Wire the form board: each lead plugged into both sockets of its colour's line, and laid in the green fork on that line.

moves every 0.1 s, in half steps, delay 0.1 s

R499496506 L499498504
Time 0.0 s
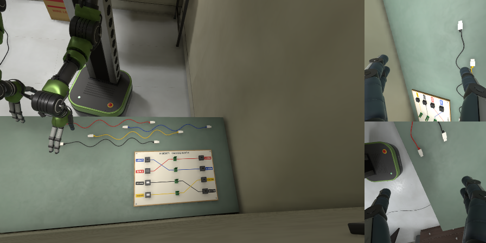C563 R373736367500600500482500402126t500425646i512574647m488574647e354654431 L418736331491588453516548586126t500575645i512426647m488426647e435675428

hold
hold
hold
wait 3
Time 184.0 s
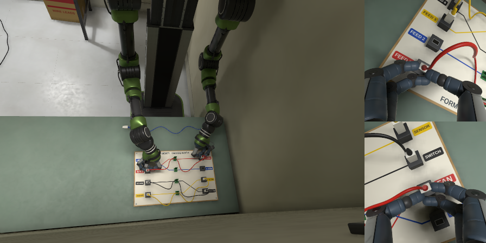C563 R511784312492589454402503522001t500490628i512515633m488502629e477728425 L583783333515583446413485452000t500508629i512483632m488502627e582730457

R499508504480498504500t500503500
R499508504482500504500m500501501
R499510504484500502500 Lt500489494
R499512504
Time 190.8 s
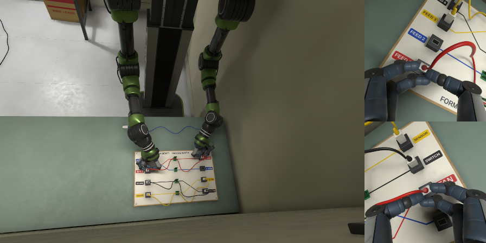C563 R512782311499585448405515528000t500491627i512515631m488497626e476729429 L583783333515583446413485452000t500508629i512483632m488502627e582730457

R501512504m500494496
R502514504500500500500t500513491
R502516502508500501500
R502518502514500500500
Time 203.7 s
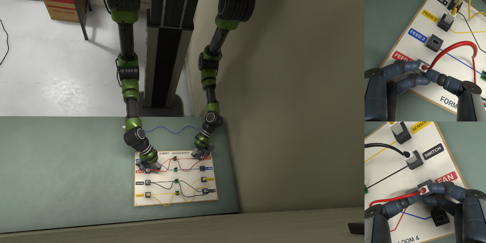C563 R511783312504592461404515525004t500487629i512514631m488501629e476728423 L583783333515583446413485452000t500508629i512483632m488502627e582730457

Rt500517488i500485491m500490493
R502498502501500504500i500483491
R502498502499500508500m500494496
R502498502499500508500t500513491
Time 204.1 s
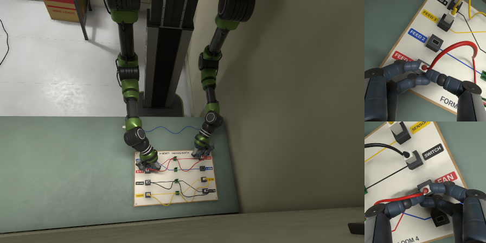C563 R511783312503592461404514526000t500490626i512515632m488497626e476728423 L583783333515583446413485452000t500508629i512483632m488502627e582730457

Rt500513491i500482490
hold
hold
hold
R500498502501506508500
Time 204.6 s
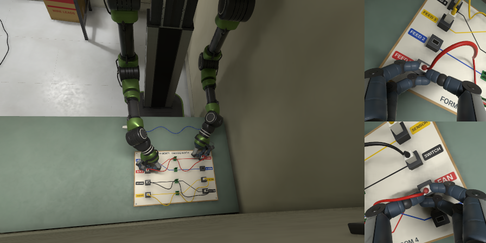C563 R511783312500592461404511526000t500491626i512515632m488497626e477728423 L583783333515583446413485452000t500508629i512483632m488502627e582730457

R500500502502510514500
R502504502501510520500
R502508502501506520500
R502510500502504516500
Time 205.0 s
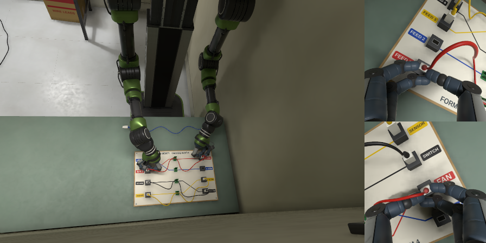C563 R512783312490592462405502530000t500491626i512515632m488497626e478728422 L583783333515583446413485452000t500508629i512483632m488502627e582730457

R500512500503502512500
R498514500500500502500
R496512502496500497500
R498512502496500499500
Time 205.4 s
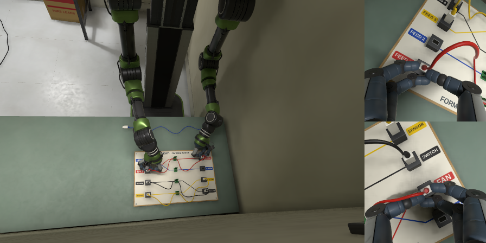C563 R512784311486591461405499531000t500491626i512515632m488496626e479728421 L583783333515583446413485452000t500508629i512483632m488502627e582730457

R499512504499500504500
R498510502503500506500
R498510502
R498510502
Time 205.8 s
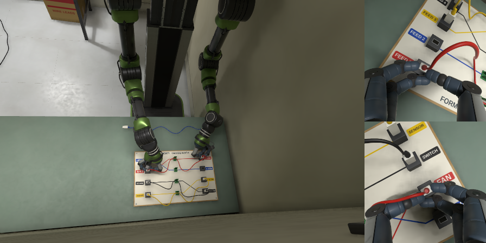C563 R512784312485591461405497531000t500491625i512516632m488496626e479728422 L583783333515583446413485452000t500508629i512483632m488502627e582730457

hold
hold
R498508502
R498504502
R498498502
R498494502
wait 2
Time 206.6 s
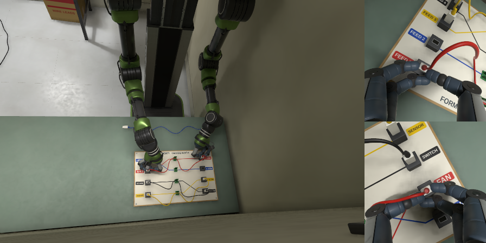C563 R512783312484591462405497531000t500491626i512515632m488496626e479728421 L583783333515583446413485452000t500508629i512483632m488502627e582730457

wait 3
R498494502
hold
hold
R498494500
hold
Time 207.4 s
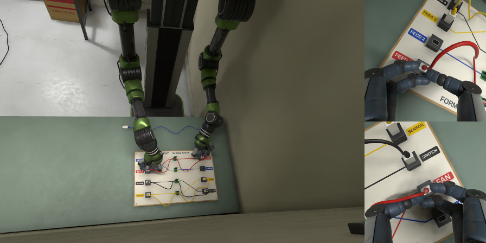C563 R512783312485591462405497531000t500491626i512515632m488496626e479728421 L583783333515583446413485452000t500508629i512483632m488502627e582730457

hold
Rt500511493i500484491m500497498 L500498502t500494497i500513492m500503498
R496494501t500503498i500492495m500508502 Lt500499500i500501500m500501500
Rt500492502i500501498m500515503 L502498504t500502500i500499500m500498500
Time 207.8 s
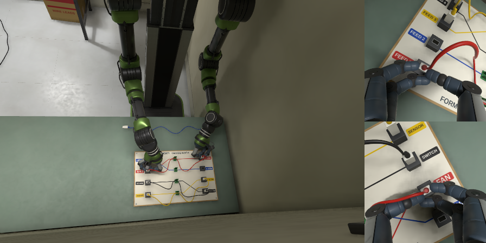C563 R512783312485591462405497531000t500490626i512515632m488497626e479728421 L583783333515583446413485452000t500508629i512483632m488502627e582730457

R494496501t500489503i500505499m500518504 L504498503t500503500i500497500m500497500
Rt500489503i500506499m500518504 Lt500504499i500497499m500496499
R497500504t500492502m500512502 Lt500509500i500493499m500488501
R496496513t500497501i500502500 L503494510t500513500i500493499m500483503
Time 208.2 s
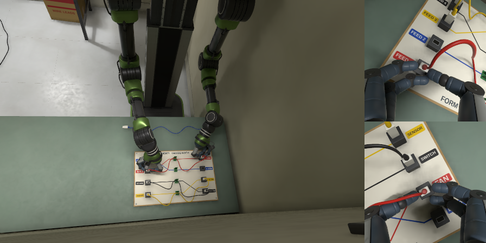C563 R511782311485591462405497531023t500479630i512520631m488518631e479728421 L583782333515583446413485452009t500513629i512478632m488497627e582730457

R492490519t500500499m500502500 L504490518t500509500i500498499m500484503
R479482527t500501500 L516482530t500504500i500503499
R462476531 L529476539i500505499m500495501
R437470528 L553468540t500499500
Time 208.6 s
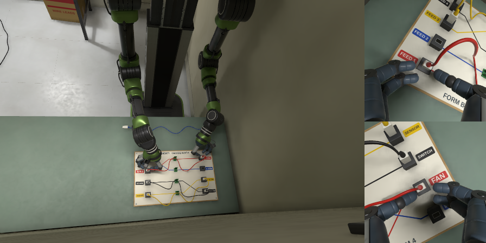C563 R508780315485591462405497531025t500478630i512521631m488520631e477728425 L585780337515583446413485452025t500522629i512478631m488481630e582730461

R421464526 L570464542
R420446534t500504498 L569446548m500499500
R438428548 L550428558
R461416559 L526416565
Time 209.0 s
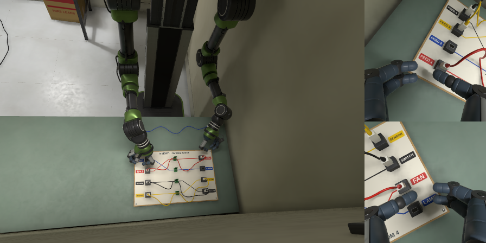C563 R498775319485591462405497531025t500478630i512521631m488520631e475729429 L594775343515583446413484452024t500521629i512479631m488480630e580729464

R480416563 L506416566
R493428555 L497428557
R498444545 L495444543
R499464526 L495464527
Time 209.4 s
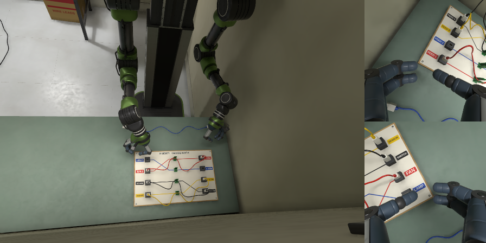C563 R495761329485591461405497531024t500479629i512521631m488520631e473730438 L596761353515583446413485452024t500521629i512479631m488480630e576727473

hold
hold
hold
hold
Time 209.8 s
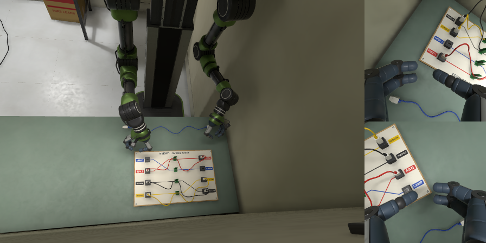C563 R494759330485591462405497531024t500479629i512521631m488520631e473730439 L596759355515583446413485452024t500521629i512479631m488480630e575727474

hold
hold
R501502504
hold
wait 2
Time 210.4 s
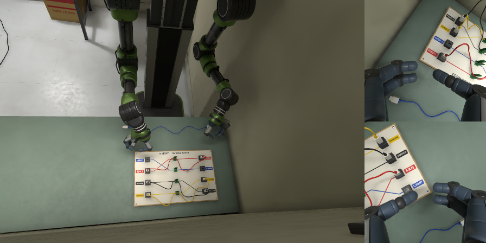C563 R495759330485591462405497531024t500479629i512521631m488520631e473730439 L596759355515583446413485452024t500521629i512479631m488480630e575727474

hold
R500494502 L500496502
R500484500e500486500 L500484502e500486500
R500468500e500468500 L500468502e500468500
R498450500e500452500 L500448502e500452500
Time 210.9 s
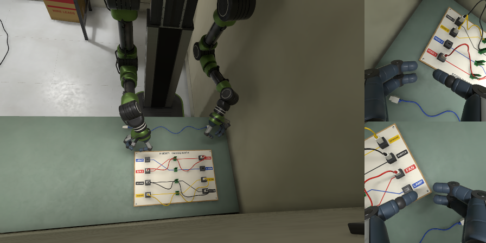C563 R495757330485591462405497531024t500479629i512521631m488520631e473728439 L596757355515583446413485452024t500521629i512479631m488480630e575726474

R498434502e500444498 L498434502e502444498
R498430502e500442498 L498432502e502444498
R500434502e500442498 L498436502e502444498
R500440502e500444500 L500440502e500444498
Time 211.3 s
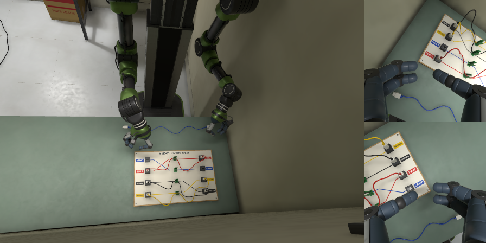C563 R495747330485591462405497531024t500479629i512521631m488520631e473720439 L596747355515583446413485452024t500521629i512479631m488480630e575717474

R500444502e500444500 L500444502e500444498
R500442502e500444500 L500442502e500444498
R500442502e500444500 L500444502e500444500
R500444502e500444502 L500444502e500444500
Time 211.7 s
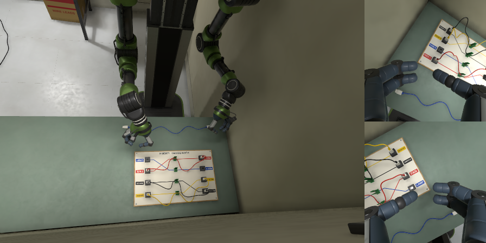C563 R495739330485591462405497531024t500479629i512521631m488520631e473713439 L596739355515583446413485452024t500521629i512479631m488480630e575710474

R500454502e501444504 L498454502e500444500
R498470502e499456504 L498468502e500456502
hold
R498494502
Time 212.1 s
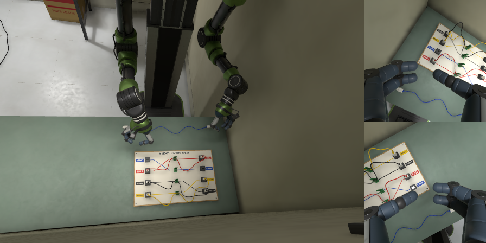C563 R495733330485591462405497531024t500479629i512521631m488520631e473704439 L596732355515583447413485452024t500521629i512479631m488480630e575701474

hold
hold
R497504508501496506500 L501504506505504495500
R494512517504490514500 L502512512511510489500
R489522528509484521500 L500522518518518482500
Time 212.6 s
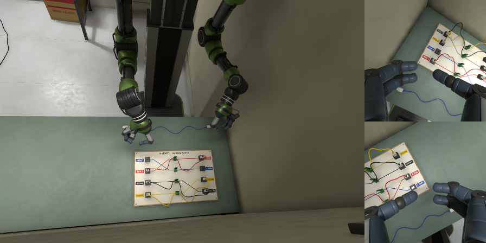C563 R494733330484591462405496530024t500479629i512521631m488520631e473703440 L596732355516584447413486453024t500521629i512479631m488480630e576700474

R486530534512478529500 L501530524521524475500
R485534538514474530500 L501534526525528473500
R483536540516472532500 L502536528527532470500
R483538542516472532500 L502536528528532470500
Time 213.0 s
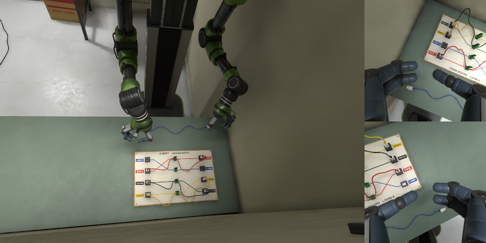C563 R492737335475590465404480518024t500479629i512521631m488520631e473703441 L596737358520587455407503464024t500521629i512479631m488480630e577701472

R483538542518472532500 L502536528528532470500
R483538542518472532500 L502536528528532470500
R483536540518470530500 L502538528529532472500
R483536540518470530500 L502536528529532472500
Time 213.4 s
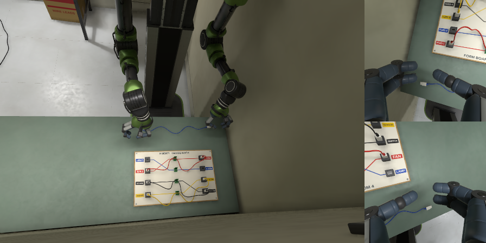C563 R489744342464588468407462500024t500479629i512521631m488520631e473703442 L596743363528589464404523483024t500521629i512479631m488480630e579701469

R483538540518470528500 L502536528529532472500
R483538540520470528500 L500538528529532472500
R481538543520470528500 L500538528529532472500
R483538542520468528500 L500538528529534472500
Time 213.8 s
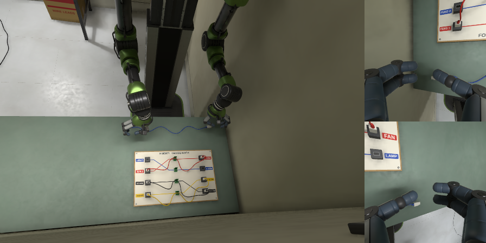C563 R486750348456585470416449481024t500479629i512521631m488520631e472703444 L597750367536589472408538504024t500521629i512479631m488480630e581702467

R483538542520468528500 L502536528529534472500
R483538540522468528500 L502538528529534472500
R483538540521470526500 L500538528529532472500
R481538541523470525500 L500538528529532472500
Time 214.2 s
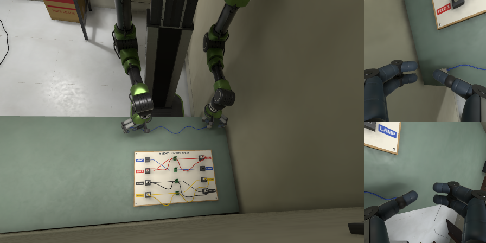C563 R483756355448581471430441461024t500479629i512521631m488520631e471703445 L597756372545587478418550528024t500521629i512479631m488480630e582702465

R481538543523470525500 L500538528529532472500
R481538543525468525500 L500538528529532474500
R481538543525468525500 L500540530529532474500
R483538542525468523500 L502540530529530472500
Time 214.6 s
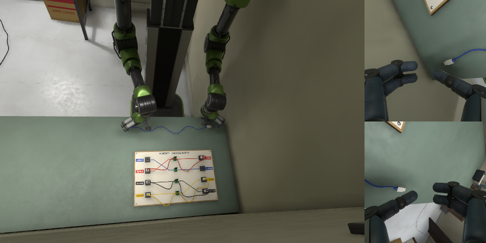C563 R480762361442577472446438442024t500479629i512521631m488520631e471703446 L598762376554582483433555549024t500521629i512479631m488480630e583702463

R481540543525470523500 L502540530529530472500
R481540543525470523500 L500540530531530472500
R481540543527470523500 L500538530531530472500
R483536538525472523500 L500536528527528474500
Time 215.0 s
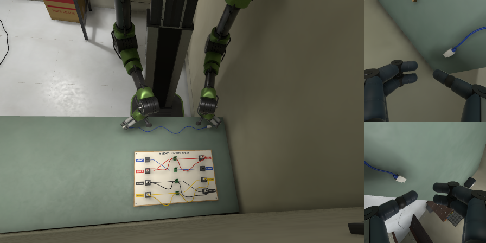C563 R478768367438573472463441428024t500479629i512521631m488520631e470703447 L598768380563577485449555566024t500521629i512479631m488480630e584703461

R486532536523476519500 L501532526523524477500
R490524530518482516500 L501526520520518481500
R491518523513486510500 L500520516514514486500
R494510515509492507500 L501512510509508491500
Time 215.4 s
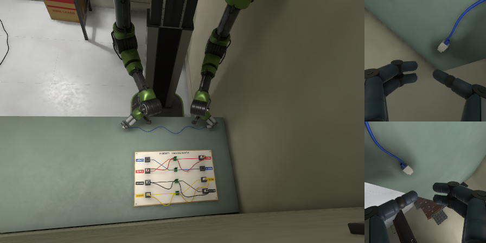C563 R475773373434569472482449416024t500479629i512521631m488520631e470703447 L598773384571569486467550580024t500521629i512479631m488480630e584703458

hold
L501500504
R500500502
hold
